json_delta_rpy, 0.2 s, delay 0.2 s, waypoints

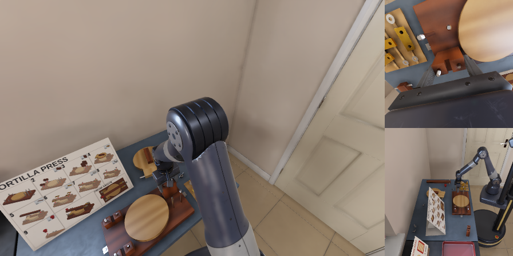R 445 142 907, 0 0 -100, -39 92 0, 69. Base. Camera 25 133 1566, 76 -20 -61, -25 -97 0

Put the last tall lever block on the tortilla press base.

{"arm": {"position": {"x": -0.6, "y": -0.2, "z": -1.5}, "rotation": {"roll": -0.1, "pitch": 0.5, "yaw": 0.5}, "grip": 0.75}, "base": {"forward": -0.2, "left": 0.3, "turn_left": 0.0}}
